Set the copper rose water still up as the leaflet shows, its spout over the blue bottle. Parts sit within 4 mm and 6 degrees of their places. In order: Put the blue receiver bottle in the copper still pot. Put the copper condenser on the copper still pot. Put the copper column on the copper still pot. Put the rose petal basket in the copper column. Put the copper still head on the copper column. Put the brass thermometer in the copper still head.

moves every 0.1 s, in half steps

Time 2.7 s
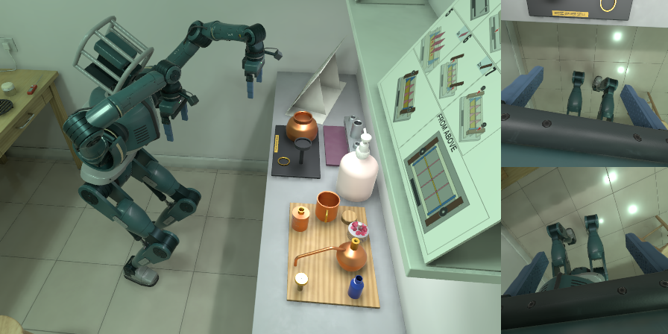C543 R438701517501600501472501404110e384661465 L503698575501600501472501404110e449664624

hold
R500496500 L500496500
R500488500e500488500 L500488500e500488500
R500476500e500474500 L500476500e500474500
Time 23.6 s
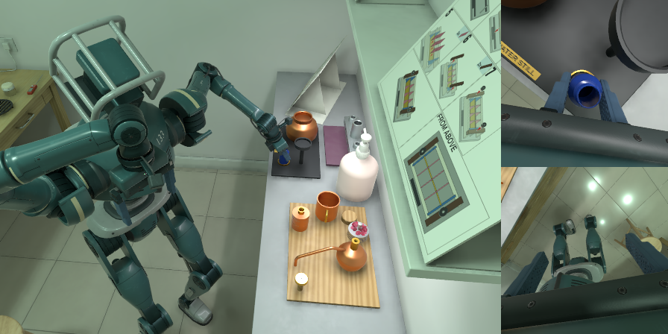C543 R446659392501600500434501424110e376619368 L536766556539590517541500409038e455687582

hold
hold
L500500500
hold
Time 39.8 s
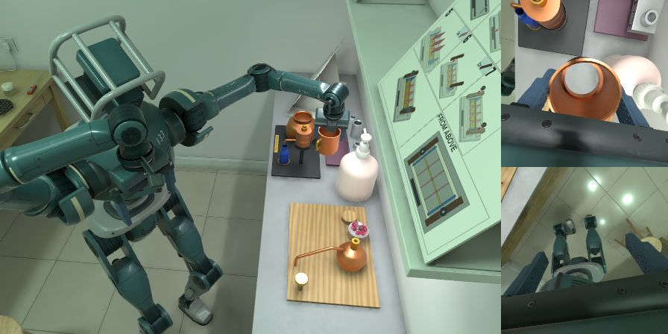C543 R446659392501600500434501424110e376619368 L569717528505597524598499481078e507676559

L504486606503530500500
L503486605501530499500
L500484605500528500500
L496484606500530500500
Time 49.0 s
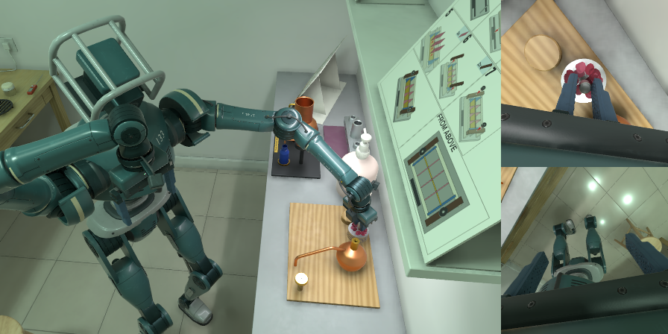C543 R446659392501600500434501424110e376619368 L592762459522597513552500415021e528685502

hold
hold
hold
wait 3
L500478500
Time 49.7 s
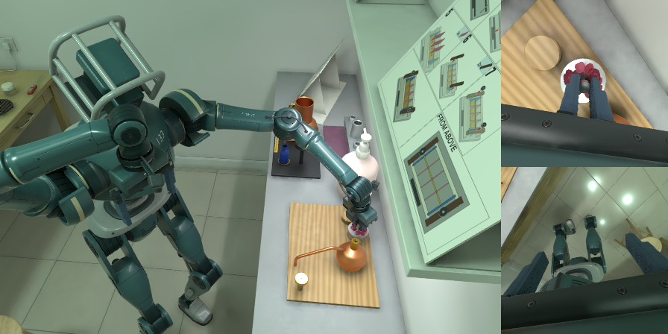C543 R446659392501600500434501424110e376619368 L592761459522597513552500415014e528685502

L500454500
L501428499
L499412501
L497398505
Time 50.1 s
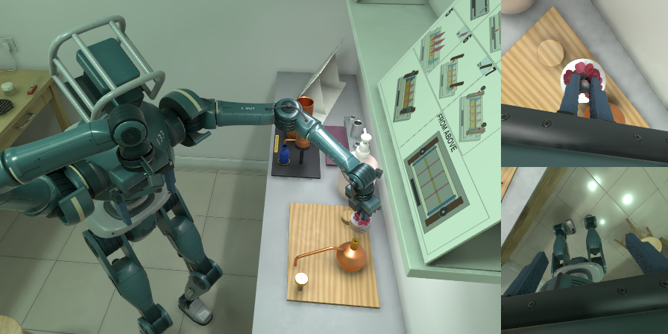C543 R446659392501600500434501424110e376619368 L592745459522597513552500415014e529678505

L495396515
L492400534
L486412553
L480430574
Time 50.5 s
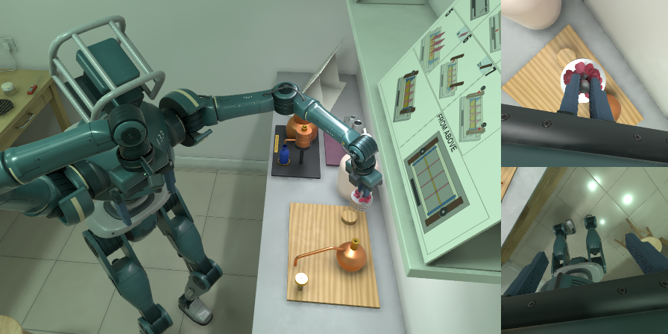C543 R446659392501600500434501424110e376619368 L589725467523597513552500415014e528669515

L477448591
L475468601e471492599
L472480603e467498594
L472486603
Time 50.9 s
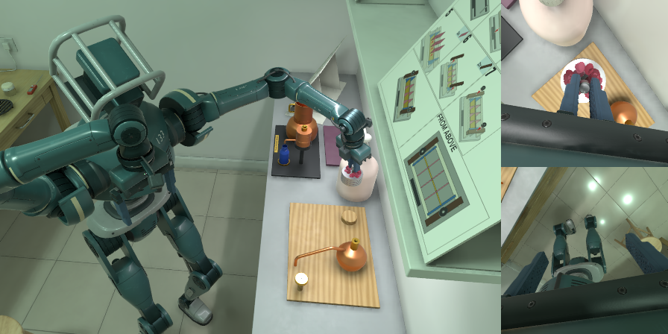C543 R446659392501600501434501424110e376619368 L584719489523596513552500415014e522667535

L473486605
L473486605
L473486605
L473488605
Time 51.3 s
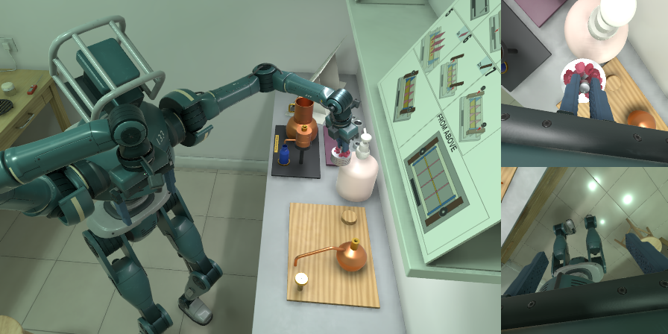C543 R446659392501600500434501424110e376619368 L579716511523596513552500415014e512672552

L473486605
L473486605
L473486605
L473486605
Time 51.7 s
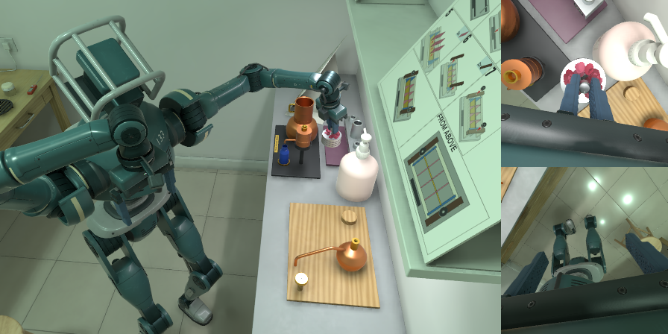C543 R446659392501600500434501424110e376619368 L573713533523596514552500415014e501680564

L473486605
L473486605500500500500e452536530
L473486605e459532523
L473486605e461530519
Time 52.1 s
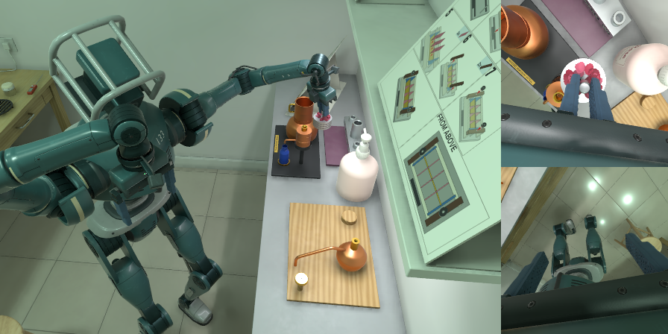C543 R446659392501600500434501424110e376619368 L568710556523597513552499415014e491687571

L473486605e464510519
L473486605e461492522
L472484606e455476524
L473486608e458472522
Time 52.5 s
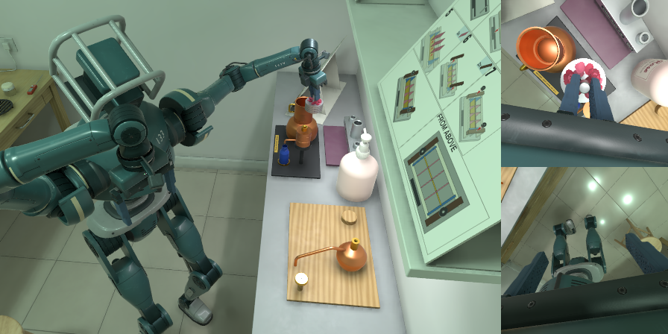C543 R446659392501600500434501424110e376619368 L562707578522597513552500415014e482686576

L473490605e461468519
L478498592501498499500e469474514
L482506575e478488509
L487516552e483502505
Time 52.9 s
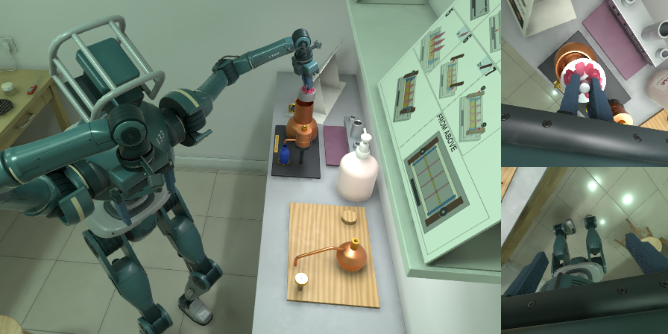C543 R446659392501600500434501424110e376619368 L558707596522597513553500415014e476681579

L491522529e491510502
L497516511e496508501
Le499498501
L500500500
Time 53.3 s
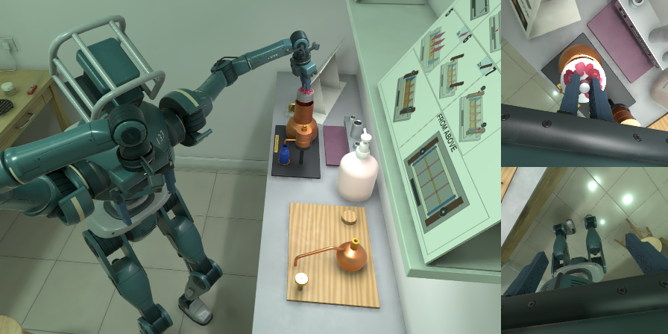C543 R446659392501600500434501424110e376619368 L557710598522596514553500415014e474683579

hold
L500502500
L500508497499500501500
L499516496
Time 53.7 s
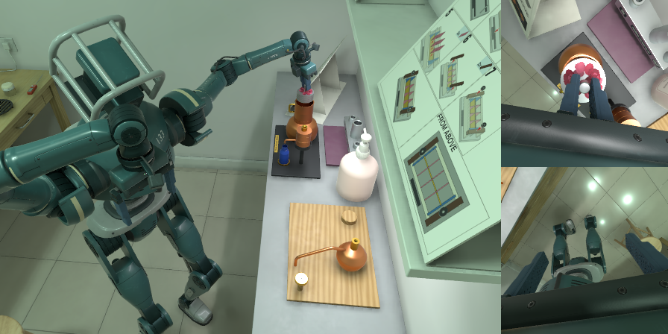C543 R446659392501600500434501424110e376619368 L557711598522597513553500415014e474682579

L500522497
L500524497
L500528500
L500532500
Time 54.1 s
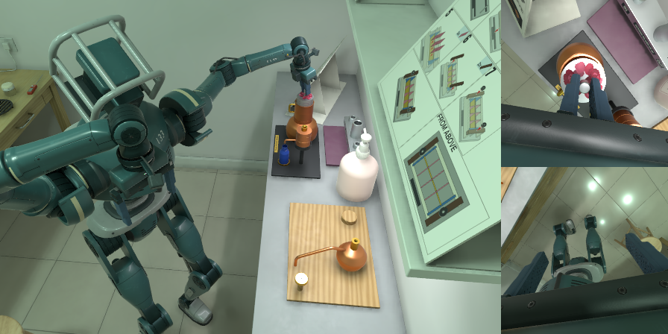C543 R446659392501600500434501424110e376619368 L557717598522597513553500415014e473683579

L499538501e493514501
L499542499e496514501
L500544500e493512501
L500542500e496508501
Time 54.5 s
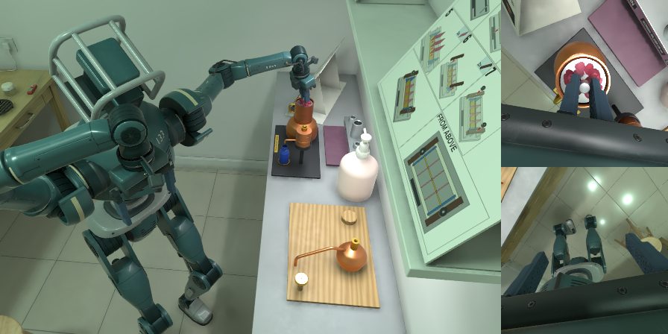C543 R446659392501600500434501424110e376619368 L557725598522597513553500415014e472686580

L499534499e496506501
L499526499e496504501
L500518500e500504500
L500512500e500502500
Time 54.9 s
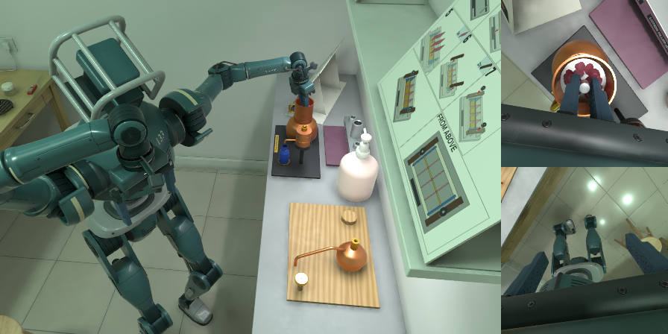C543 R446659392501600500435501424110e376619368 L557731598522597513553500415014e471687580

L500506500e500502500
hold
hold
hold
L500502500500500503517
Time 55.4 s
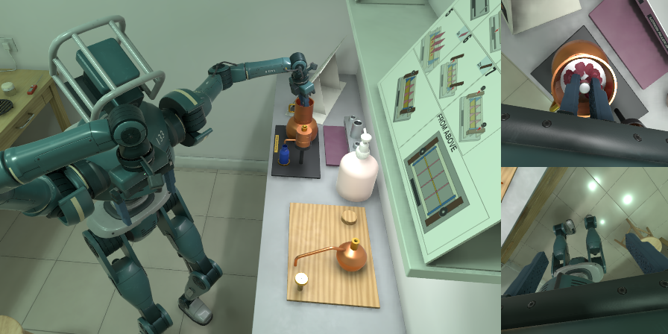C543 R446659392501600500434501424110e376619368 L557731598522597513553500415015e471687580

hold
L500500500500500500500
hold
hold
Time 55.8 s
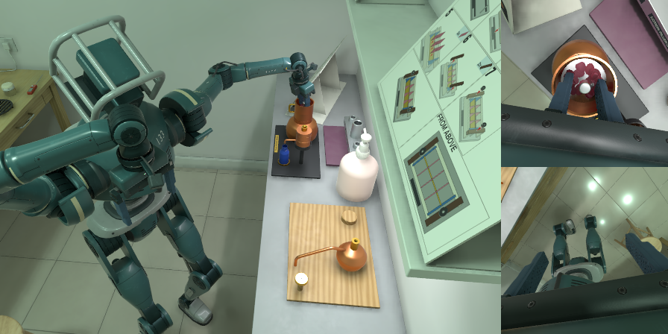C543 R446659392501600500434501424110e376619368 L557732598521597513553500415032e471687580

L500500500
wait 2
L500478500500500500516
L500458494
L505448469500504500500
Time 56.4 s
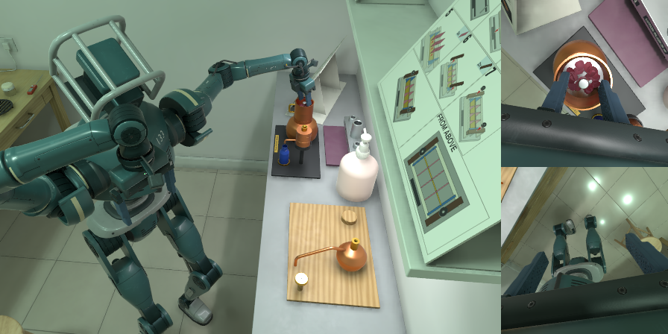C543 R446659392501600500434501424110e376619368 L557726597522597513553500415046e471686580

L509452441500510500500e511496498
L515468414500514500500e513500496
L518488400500516500500e517500495
L519504392500516500500e522498494
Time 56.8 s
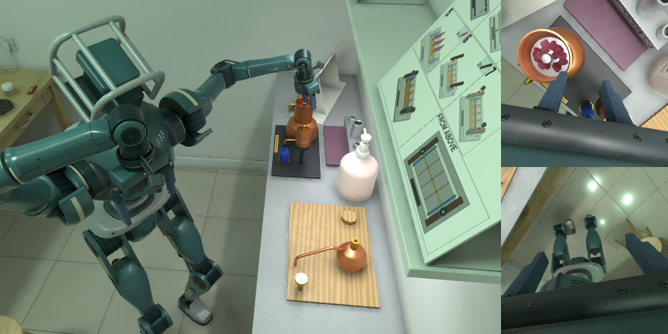C543 R446659392501600500434501424110e376619368 L560721579523597511544500410048e473685579

L516510392500516500500e523498493
L516512392499518501500e529496490
L517512393499518501500e535494488
L517512393500516500500e536494486
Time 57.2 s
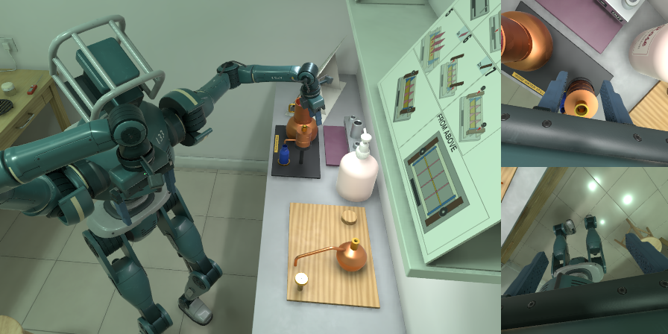C543 R446659392501600500434501424110e376619368 L563723559524597509534500406048e479684577

L516512392500516500500
L516510392497518500500
L517512390497518500500
L517512393500516500500
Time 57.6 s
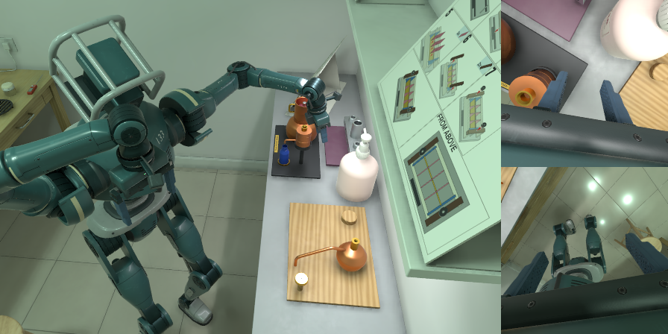C543 R446659392501600500434501424110e376619368 L567726533525597505520500402048e489682573

L517512393500516500500
L516512392500518500500
L516512392500518500500
L517512393499518499500
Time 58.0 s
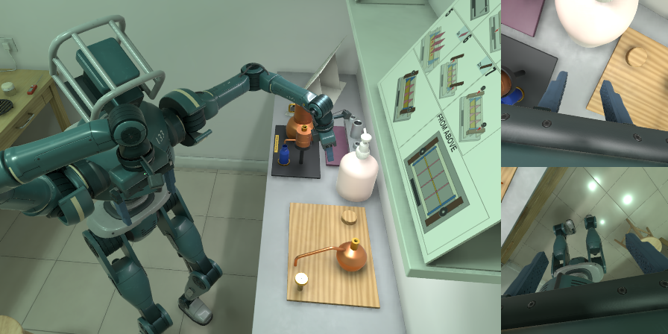C543 R446659392501600500434501424110e376619368 L570728510525597503508501400048e501678564

L517512393499516499500
L517512393499516499500
L517512393500516500500
L517510393500518500500e551486428
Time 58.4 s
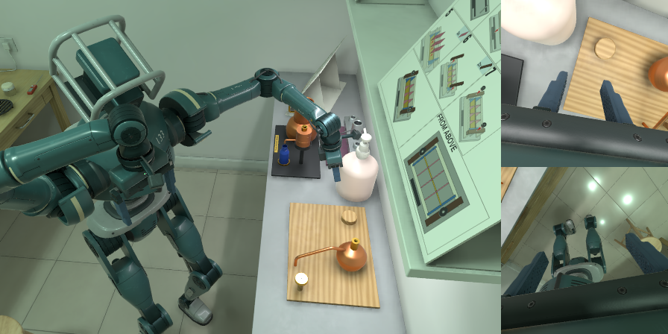C543 R446659392501600500434501424110e376619368 L573731487525597499496500400048e513676551

L516510392500518500500e547488426
L516510392499518499500e543488422
L517512393500516500500
L517510393499516499500
